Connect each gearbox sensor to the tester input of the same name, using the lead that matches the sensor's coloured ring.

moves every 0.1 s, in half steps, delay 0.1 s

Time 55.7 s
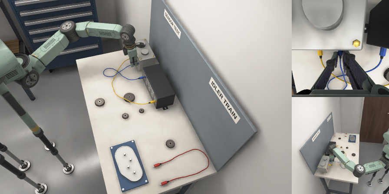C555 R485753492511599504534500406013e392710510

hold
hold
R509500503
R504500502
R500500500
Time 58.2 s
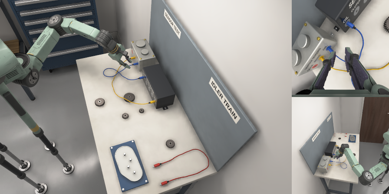C555 R476743478551585514447544427027e372707520

R477492448539566498500
R478496445540566502500
R478500442538566506500e504490495
R478502438537568509500e508492494
R476504439536568507500
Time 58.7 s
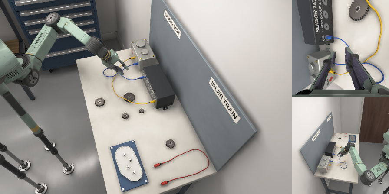C555 R470742463557582510419557489027e371703519

R477506441538568506500
R478508445538564506500
R481510453532558505500
R484510458529554504500
R487508470524544503500
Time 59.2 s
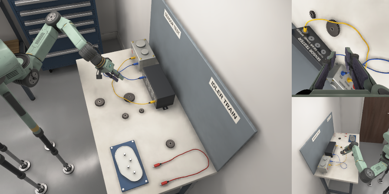C555 R465744449557582504428547551027e373700517

R491506479518534502500
R494506487513524501500
R496504491510516501500
hold
hold
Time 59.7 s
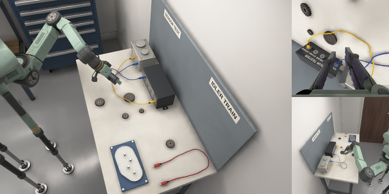C555 R463745446557582502440540569027e374699517

R500500500500500500500
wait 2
B501497496
B503491488
B506483479
B508476470
B510470463
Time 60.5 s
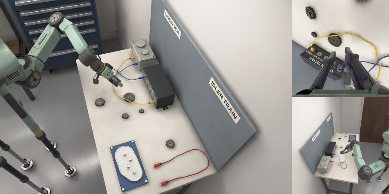C555 R469745437557582500443540572027e386699510

B511466458
B513462453
B513460449
B513458446
B513457447
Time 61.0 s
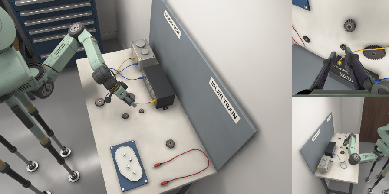C555 R491745398556582491455540580027e423699483

R500500500 B513458449
B513460450
B511465455
B510469460
B509474467
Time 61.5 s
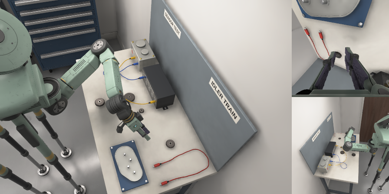C555 R507745354553582481470539587027e454699450

B507480475
B505487484
B502494492
hold
hold
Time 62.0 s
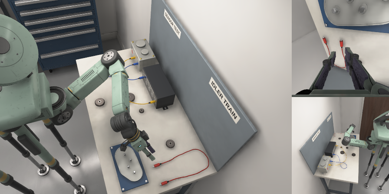C555 R511745336552582477476539589027e462699439

hold
hold
hold
hold
R508506497503500508500
R517512493505500518500
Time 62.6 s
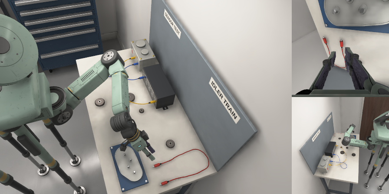C555 R511745336552583477476539589027e463699438

R527518490506500527500
R529520490508500531500
R528522491510500534500
R525524491510500534500
R522526493509500535500
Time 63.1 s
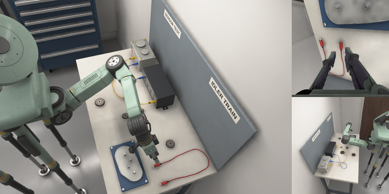C555 R518750334528595484467525591027e471701427

R520526494509500535500
R517526493509502532500
R513528494509502532500
R509530496508500531500
R506530498509500528500
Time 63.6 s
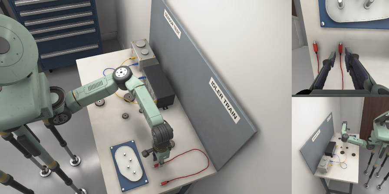C555 R522757332497600492463507593027e479707414

R504528499506500516500
R503522501
R501512502
hold
R500500500500500500500
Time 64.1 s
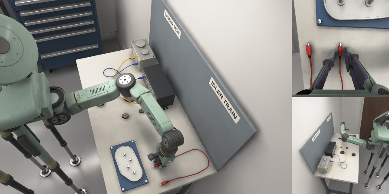C555 R523763332487599495463500593027e481710411

R500500500500500500473
hold
hold
hold
hold
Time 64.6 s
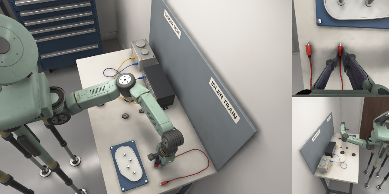C555 R523763332487599495463500593013e481710411

hold
hold
hold
hold
hold
R499480503
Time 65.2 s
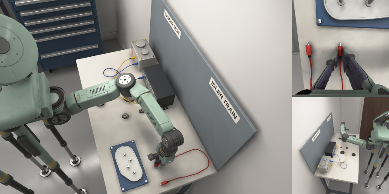C555 R523763332487599495463500593013e481710411

R499458506501496497500
R494444513498472487500
R487440521497448473500
R485444532493432468500
R482450538490428466500e451470578
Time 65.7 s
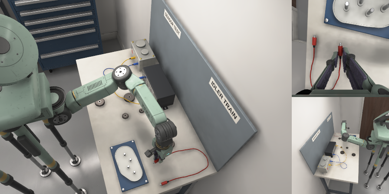C555 R521750336506599492436510576013e474699420

R482458548485428469500e450490581
R480462557480428470500e452508583
R477466566478428474500e444508583
R475470574475426476500e432498581
R473476585474426479500e419490580
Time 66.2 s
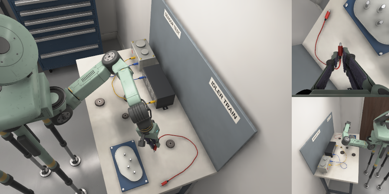C555 R515740352539592489410540519013e459699442

R471478594472428483500e412496578
R471484601471428486500e410506574
R470490606472430490500
R469496609472432494500
R469500612473432496500
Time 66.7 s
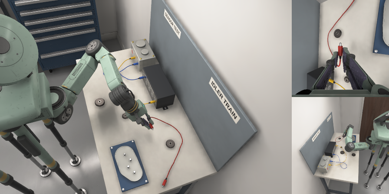C555 R507736379555584497426547452013e435701461

R469506609477434498500
R469510612477434498500
R470516611477436498500
R471520608477436498500e410516524
R471526608478434496500e410514516
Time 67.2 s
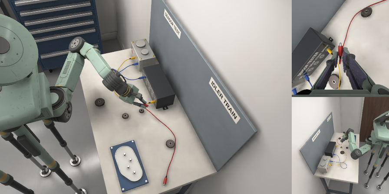C555 R499739408555583511469532410013e410706471

R472530603478434493500
R475534593478438493500
R478536579478446493500
R484532559483454492500
R488528544486464493500
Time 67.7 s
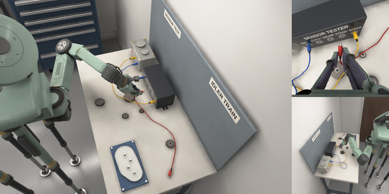C555 R493748431551583523521513403013e393714473

R493520529489474495500
R493514519493482497500
R497506509
R499502503
R500500500500500500500
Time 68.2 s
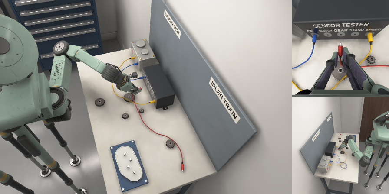C555 R491751435550583525535508407013e390716473

hold
R500500500
hold
hold
R506502501496500508500
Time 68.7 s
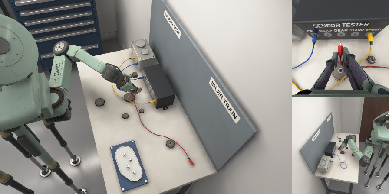C555 R491751435550583525535507407013e390716473

R512506504491500516500
R516508506487500523500
R519510507484500527500
R522506507484500530500
R522504507482500531500
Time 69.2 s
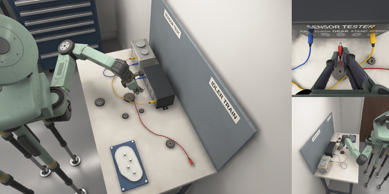C555 R496753437532594515534503406013e400714473

R522502507484500530500
R522502507486500526500
R520500508491500516500
R520500508497500507500
R519500507
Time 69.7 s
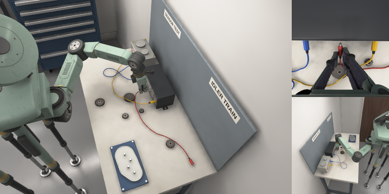C555 R501753439513599504534500406013e412712472

R519500507
R519500507
R522500507
R523500509
R523500509
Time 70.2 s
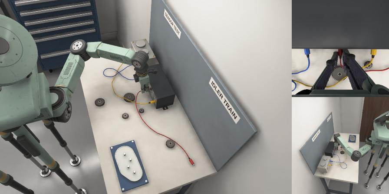C555 R504753440511599504533500406013e415711471

R519500507
R516500506
R509500503
R503500501
R500500500
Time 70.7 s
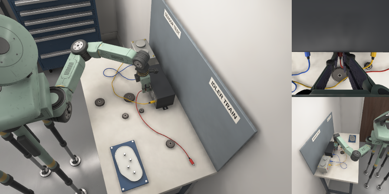C555 R504753440512599505533500406013e415711471

R497500499
R497500499
hold
hold
R500500500500500500510
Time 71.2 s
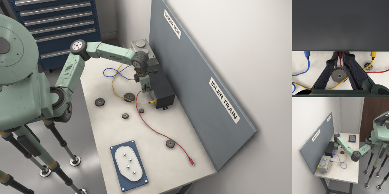C555 R504753440513599505534500406013e414711471

R500500500500500500517
hold
hold
hold
R499496498
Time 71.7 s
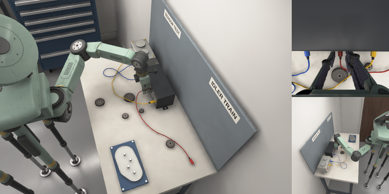C555 R504753440513599505534500406030e414711471

R489484491500502500500
R478472481501506497500
R476468475505516489500
R484474472511524483497
R492478467514528481500
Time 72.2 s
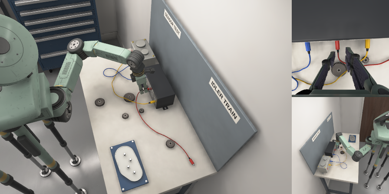C555 R500747435521598507524502403030e410709471

R498480461514528481500
R505480453514528481500
R510482450512528482500
R518484440512530482500e521504498
R525484436512530482500
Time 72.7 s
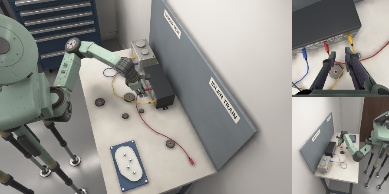C555 R502742423539591511499512401027e410709471

R532488426512532482500
R538490420512532485500
R543492414508532487500
R551494406508534487500
R552496405508532490500
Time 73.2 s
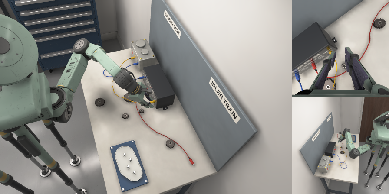C555 R512740401553584506473524407027e425706467

R553498407507530493500
R555500409504528495500
R556504410504528495500
R558506406505530497500
R556508407505530497500
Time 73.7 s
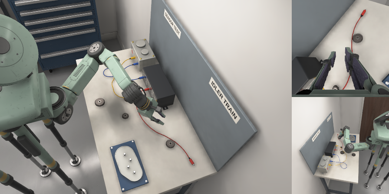C555 R527740377557582496451531418027e445704456

R556510407505528497500
R556512410506528494500
R556514410507530493500
R552518412510530493500
R545518422510528493500
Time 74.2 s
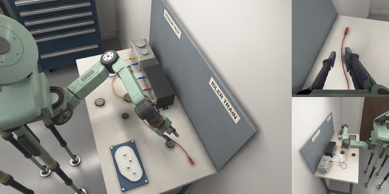C555 R541744353558580487433538436027e463704441

R536518438508524494500
R524514460507516496500
R512510475505510497500
R506506487
R502502496499502498500
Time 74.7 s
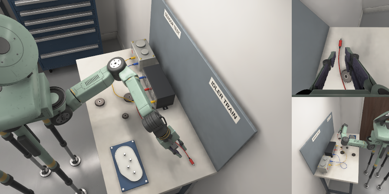C555 R547747342559579483426544448027e469706433

hold
R501500502500502500500
hold
hold
R512506497501500509500
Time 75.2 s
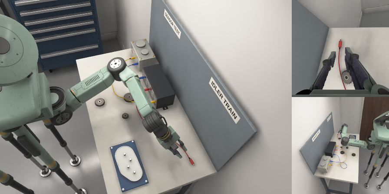C555 R547747342559579482426544449027e469706433

R526512492502500518500
R538520489503500527500
R541524490503500534500
R539526491503500534500
R533526492503502534500
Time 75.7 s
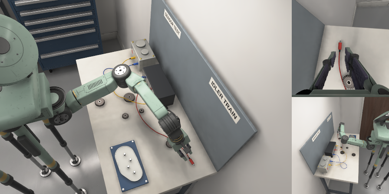C555 R556752340538591484417525450027e477709420

R527528494503502534500
R523530494503500534500
R517530496505500530500
R511530498506500527500
R504528499503500515500
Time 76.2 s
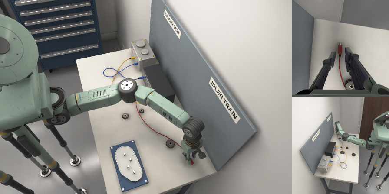C555 R561760339509599488413502452027e484713400

R502522499
R501512502500500500500
hold
hold
R500500500500500500473
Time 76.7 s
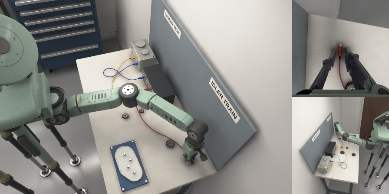C555 R561763339506599488412500452027e485715399

hold
hold
hold
hold
hold
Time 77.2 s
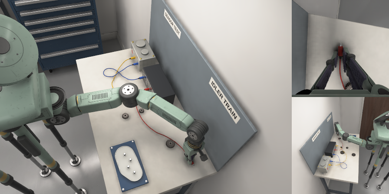C555 R561763339506599488412500452013e485715399

hold
hold
hold
hold
R500472500
R498442501501500497500
